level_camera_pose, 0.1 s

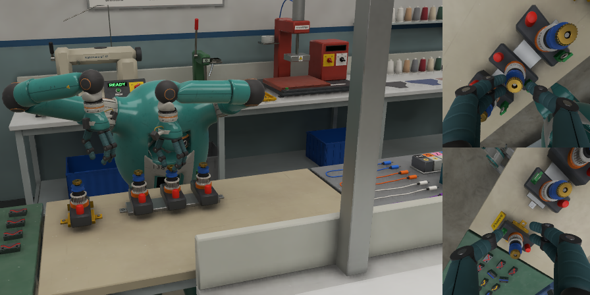R -383 508 1396, 0 100 0, 84 0 -54, 44, tips 0 -31 145, 12 30 146, -12 30 147. L -168 549 1430, 0 100 -1, -84 0 54, 33, tips 0 25 145, 12 -24 146, -12 -25 146. Base. Camera 688, 0 33 95, 100 1 0
R404627599500600500584500446044t500500500i500500500m500500500 L458637608500600499416500554033t500500500i500500500m500500500 B500500500

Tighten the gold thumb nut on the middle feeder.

L458637607500600499400500509033t500499500m500499500
